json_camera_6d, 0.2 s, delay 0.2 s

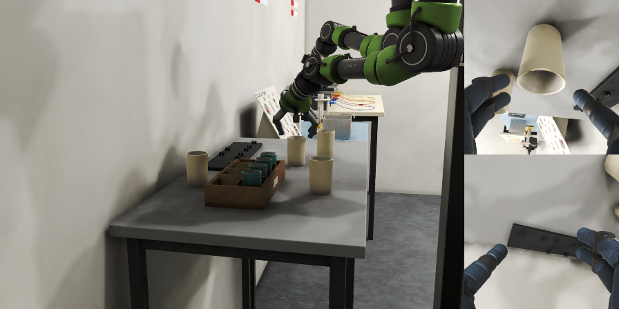R 244 -212 1718, -38 92 7, 22 16 -96, 77, tips 0 -48 146, 12 47 147, -12 46 147. L 194 -71 1472, 12 70 70, -98 -2 18, 70, tips 0 45 146, 12 -43 147, -12 -42 147. Base. Camera 355, -2 -98 -21
{"right": {"position": [0.244, -0.212, 1.718], "rotation": [0.898, 0.353, 0.261, 0.216, 0.162, -0.963], "gripper": 0.077, "thumb": [0.000, -0.048, 0.146], "index": [0.012, 0.047, 0.147], "middle": [-0.012, 0.046, 0.147]}, "left": {"position": [0.194, -0.071, 1.472], "rotation": [-0.145, 0.712, -0.688, -0.983, -0.021, 0.185], "gripper": 0.070, "thumb": [0.000, 0.045, 0.146], "index": [0.012, -0.043, 0.147], "middle": [-0.012, -0.042, 0.147]}, "base": [0.000, 0.000, 0.000]}

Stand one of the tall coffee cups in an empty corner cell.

{"right": {"position": [0.244, -0.212, 1.717], "rotation": [0.899, 0.353, 0.261, 0.216, 0.162, -0.963], "gripper": 0.078, "thumb": [0.000, -0.048, 0.146], "index": [0.012, 0.047, 0.147], "middle": [-0.012, 0.047, 0.147]}, "left": {"position": [0.194, -0.045, 1.478], "rotation": [-0.144, 0.712, -0.688, -0.983, -0.020, 0.184], "gripper": 0.056, "thumb": [0.000, 0.037, 0.146], "index": [0.012, -0.035, 0.147], "middle": [-0.012, -0.035, 0.147]}, "base": [0.000, 0.000, 0.000]}
